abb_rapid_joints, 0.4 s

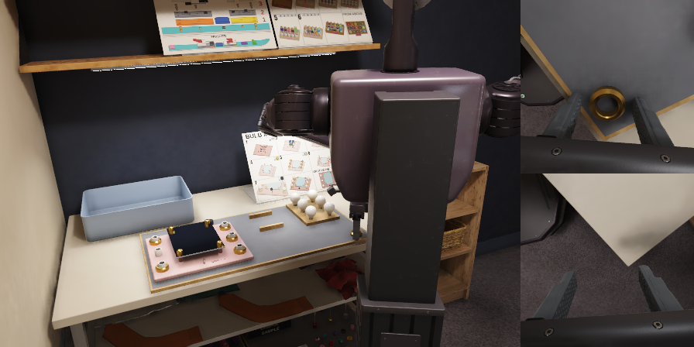R joints 101 46 -117 105 -70 3 65, 462 -219 921, 0 0 -100, 99 -14 0, 69. L joints 76 20 -109 99 -68 -17 71, 373 42 804, 0 0 -100, 99 -13 0, 57. Torso joints 769. Base. Camera -868 169 1459, 93 14 -34, 14 -99 -4
T_ROB_R: MoveAbsJ [101.1,46.1,-116.7,104.5,-69.9,2.8,65.3], vmax, fine, tool0;
T_ROB_R: g_MoveTo 69.2;
T_ROB_L: MoveAbsJ [75.9,19.7,-109.2,99.1,-68.3,-16.9,71.3], vmax, fine, tool0;
T_ROB_L: g_MoveTo 56.9;
Set_torso [768.9];
Set_base [0.0,0.0,0.0];

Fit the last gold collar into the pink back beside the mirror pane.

T_ROB_L: MoveAbsJ [75.8,20.1,-109.2,99.5,-67.9,-17.1,71.1], vmax, fine, tool0;
T_ROB_L: g_MoveTo 0.3;
Set_base [0.0,-0.1,0.0];
